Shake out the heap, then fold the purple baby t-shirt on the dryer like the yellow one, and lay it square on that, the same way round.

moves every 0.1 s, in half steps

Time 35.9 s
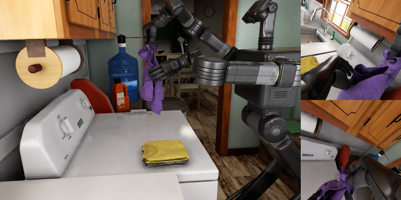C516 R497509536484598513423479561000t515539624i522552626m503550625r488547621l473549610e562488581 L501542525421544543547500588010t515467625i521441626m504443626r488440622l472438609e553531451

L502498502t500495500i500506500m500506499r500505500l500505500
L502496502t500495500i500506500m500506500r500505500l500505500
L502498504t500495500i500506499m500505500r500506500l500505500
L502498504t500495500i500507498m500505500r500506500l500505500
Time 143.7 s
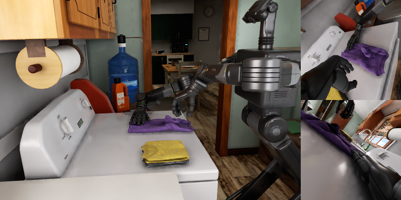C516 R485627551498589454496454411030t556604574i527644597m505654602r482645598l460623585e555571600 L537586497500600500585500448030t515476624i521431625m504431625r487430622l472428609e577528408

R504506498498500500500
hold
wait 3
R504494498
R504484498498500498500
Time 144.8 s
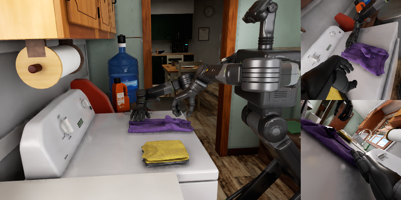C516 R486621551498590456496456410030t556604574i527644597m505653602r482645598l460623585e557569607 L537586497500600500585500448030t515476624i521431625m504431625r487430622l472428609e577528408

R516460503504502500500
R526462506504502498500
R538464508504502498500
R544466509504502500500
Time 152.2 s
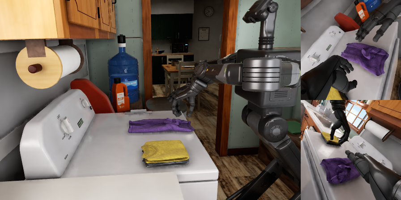C516 R543592545478594474427467440041t574582588i525633608m504643611r483640602l461622586e590554650 L537586497500600500585500448030t515476624i521431625m504431625r487430622l472428609e577528408

Rt474415544i496469520m500466516r504477518l508488513
Rt445421527i497478512m500472511r503478514l509486512
Rt452453510m500482505r502484508l507492507
Rt474474498r501487505l503496503
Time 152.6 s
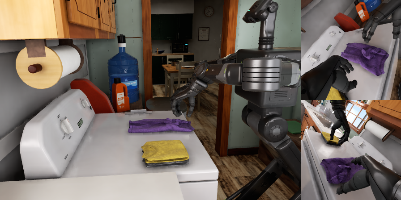C516 R543592545478594474427467440096t524496626i521607624m504609625r487614619l470608599e590554650 L537586497500600500585500448030t515476624i521431625m504431625r487430622l472428609e577528408

Rt487489497r501491503l501497502
Rt493501499i500497501m500495500r500491502l502494504 Lt500499500i500501500r500501500l500501500
Rt496511501i500491502m500490500r500489500l502492505 L504500502502500500500t500494499i500503499m500501500
R502500498500500498500t499512501i500489501m500489500r500488500l501491505 L506502504504500500500t500499500i500501500m501500500r500501500
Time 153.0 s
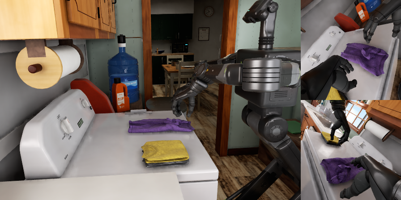C516 R544592545478594474427467440087t516497625i521599626m505600625r487600622l472601604e590554650 L537587498500600500585500448026t515473624i521432625m504431625r487431622l472429609e577528408

R502500496t499512500i500488500m500489500r500489500l500493504 L510504507504500502500t500496499i500502500m500501500
R502502494500500498500t499510500i500490500m499488500r500488500l500492504 L512506507506500504500t500502500i500500501
R502502494500500498500t500510500i500489500m499488500r500488500l501490503 L513508509506500504500
R504504494500500496500t500512500i500489500m500488500r500488500l501489502 L513510511506500504500i500499500
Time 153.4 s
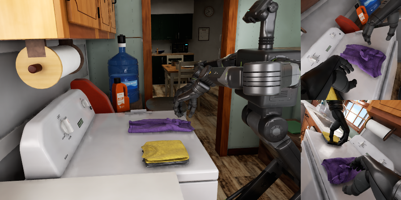C516 R544593544480595474427468440059t515511625i521584626m504584626r487584622l473588609e589554649 L539588500497600504585505448027t515474624i521432626m504432625r488431622l472429609e578530408

R504504494t500511500i500490500m500488500r500488500l500489500 L513510511506500504500
R502504494500500496500t500509500i500489500m500488500r500488500l500489500 L513510511508500502500
R502506494t500509500i500489500m500489500r500493500l500489500 L511510511508500502500
R502506494502500496500t500503500i500494500m500494500r500495500l500495500 L511512511506502504500
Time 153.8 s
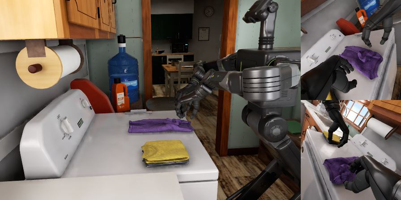C516 R545594543483595474426470440032t515523625i521570626m504570626r487572622l473574609e588555648 L542591503495599509585509448027t515474624i521432626m504432625r488431622l472429609e578534407

R504506494t500504500i500496500m500497500r500496500l500496500 L513512511506502504500
R504504494500500498500t500503499i500497499m500498499r500497500l500497500 L513512511506500504500e498512502
R504506492500500496500t501508498i500494499m500497499 L511510511508500504500
R504506492500500496500t500501500i501500500m501500500l500499500 L511510511508500504500
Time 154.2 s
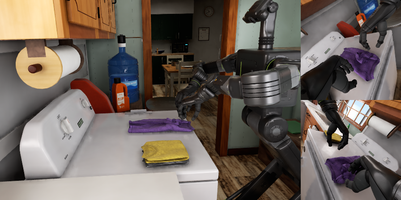C516 R545596542485596475425473440023t515528624i521565625m504566625r487568622l472570609e586556647 L544594505491599514584515448027t515474624i521432626m504432625r488431622l472429609e577537407

R504506492i500502500m500501500 L509512511506500502500
R504506494500500498500 L509512511506500502500
R504508494 L511512513506500502500
R504508492500500498500 L511512513504500502500
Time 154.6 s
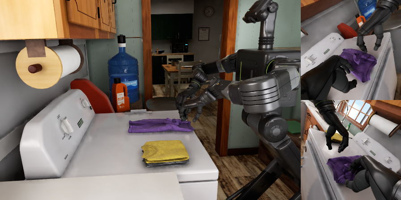C516 R546598541487596475425474440027t515526625i521568625m504568625r487568622l472570609e585558646 L546596508490598518584518449027t515474624i521432626m504432625r488431622l472429609e577542408

R504508492500500498500 L509512513504500502500
R505508490500500498500 L509514513504500502500
R505508490500500498500 L509514511504502502500
R504510492500500498500 L509516511504502502500
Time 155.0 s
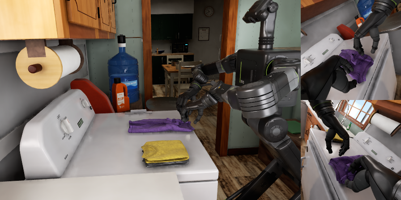C516 R547600539488596475424475440027t515526625i521568625m504568625r487568622l472570609e583560644 L548600511488597521583521449027t515474624i521432626m504432625r488431622l472429609e576546409

R504512494500500498500 L507514510504500502500
R504512494500500498500 L506514508504500502500
R504512494500500498500e494502496 L504516504504500502500
R504514494 L502516502502500502500
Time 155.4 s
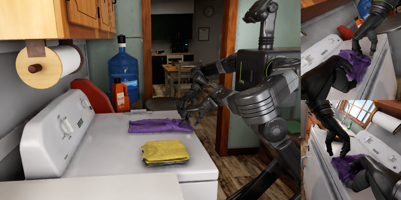C516 R548603538489596475424476440027t515526625i521568625m504568625r487568622l472570609e583561643 L549603512487596523583524450027t515474624i521432626m504432625r488431622l472429609e577551410

R502516496 L500516502
R502520498 L500516502
R502520498 L502516500
R500518498 L502516500
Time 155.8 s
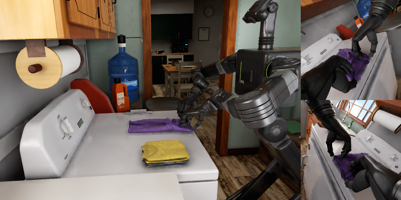C516 R548607537490596475424476440027t515526625i521568625m504568625r487568622l472570609e583563643 L549607513487596523583524450027t515474624i521432626m504432625r488431622l472429609e577554410

R500516500 L500516500e500506502
R500514500 L500514500e500506500
R502510500 L500510500e500504500
R502506498 L502508500
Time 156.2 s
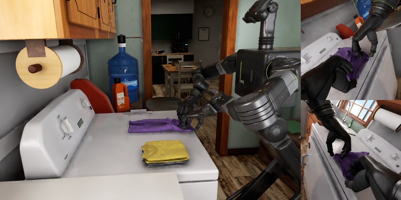C516 R548610538490596475424476440027t515526625i521568625m504568625r487568622l472570609e584565643 L548610513486596523583524450027t515474624i521432626m504432625r488431622l472429609e577555411

R500502500
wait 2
Rt500501500r500499500l500499500 Li500501500r500501500
Rt500506500i500496501m500496501r500495500l500495500 L500500498t500496500i500506500m500505500r500506500l500505500
Rr500495500
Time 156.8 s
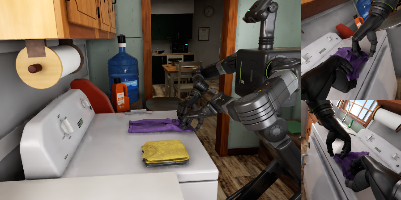C516 R548610538490596475424476440024t515528625i521567625m504567625r487566622l472569609e584565643 L548610513486596523583524450025t515473624i521434626m504433625r487433622l472431609e577556411

R500500498t500505500i500495500m500495500r500495500l500495500 Li500506500m500505500r500506500l500505500
Rt500505500i500493500m500494500r500495500l500495500 Lt500497500i500506500m500505500r500506500l500505500
Rt500505500i500493500m500494500r500495500l500494500 Lt500497500i500506500m500505500r500506500l500505500
R502498500t500505500i500493500m500494500r500495500l500494500 Lt500497500i500506499m500505500r500506500l500505500
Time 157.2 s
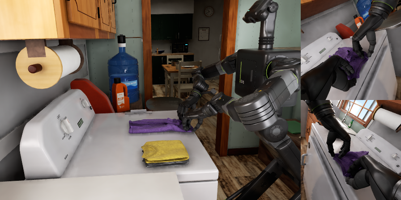C516 R548610537489596475424476440010t515535625i521559626m504560626r487560622l472561609e584565642 L548610513486596523583524450013t515469624i521442626m504440625r487441622l472438609e577556411

Rt500505499i500493499m500494499r500495500l500494500 Lt500497500i500506500m500505500r500506500l500505500
Rt500505499i500493499m500494499r500494500l500494500 Lt500496500i500505500m500505500r500506500l500505500
Rt500505500i500494500m500494500r500494500l501494500 Lt500496500i500505500m500505500r500506499l500506500
Ri500494499m500495500r500494500l501494500 Lt500496501i500506499m500506500r500506499l500506500
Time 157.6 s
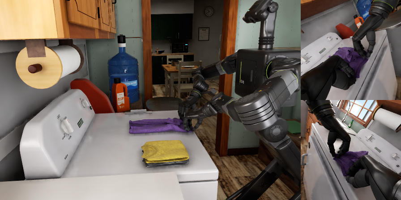C516 R548610538489596475424476440000t515538625i521553626m504553626r487553622l472554610e584565643 L548610513486596523583524450003t515465624i521448626m504446626r487449622l472444609e577556411

Rt500506500i500494499m500494500r500494500l500495500 Lt500496500m500506499l501506500
Rt500507499i500497499m500498499 Lt500494500i500503499m500506500l501505500
Rt501520493i499489496m501494497 Lt500493500
Rt503534484i498482492m501491494 Lt500493500
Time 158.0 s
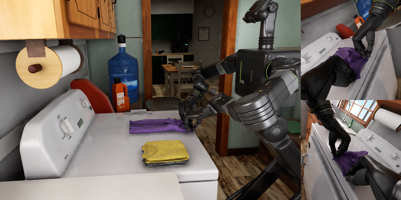C516 R548610538490596475424476440000t515538626i521551626m504550626r487547622l472549610e584565643 L548610513486596523583524450000t515461625i521451625m504452626r487453621l473451610e577556411

Rt505541478i497477489m501488494 Lt500492499
Lt501489496i499505498m501504498
Lt503476490i498513495m501507496
Lt504465481i497520491m501510494
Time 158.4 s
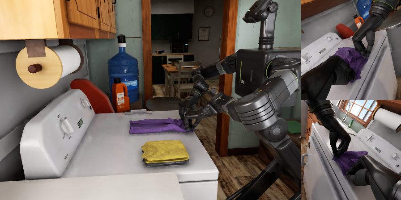C516 R548610538489596475424476440000t514542625i522550626m502549625r487547622l472549610e584565643 L548610513486596523583524450000t515457625i521449626m504453626r487453621l473451609e577556411

Rt506538480 L500500500t505464479i497522489m501511493
R500500500 Lt505466480i497522489
L500500500t505468481
R500502500
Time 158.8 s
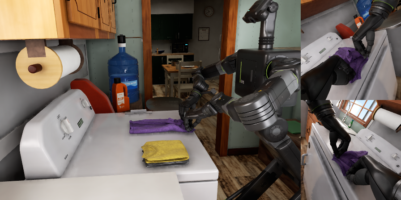C516 R548610538489596475424476439000t514543625i522551626m502549626r487547622l472549610e584565643 L548610513486596523583524450000t515453623i522449626m505453625r487453621l473451609e577556411

L500502500m500510494
hold
hold
R500502498 L500502498
hold
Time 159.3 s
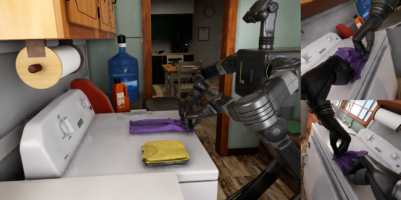C516 R548611537489596475424476439000t514543625i522551626m502549626r487547622l472549610e584565642 L548611513486596523583524449000t514453623i522450626m504453625r487453621l473451609e577556411

R500502500 L500504498
hold
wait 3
R498494500 L498496498
R498488500 L498488498
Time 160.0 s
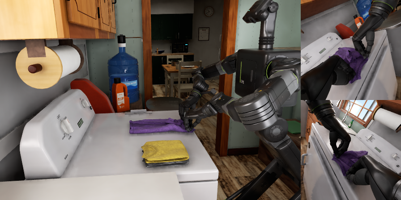C516 R548610538490596475424476440000t514543625i522551626m502549626r487547622l472549610e584565642 L548610513486596523583524450000t514453623i522450626m504453625r487453621l473451609e577556411

R498478500 L498478500
R498468502 L498470502
R496462502500500498500 L496464504
R494460502 L494460504500500498500
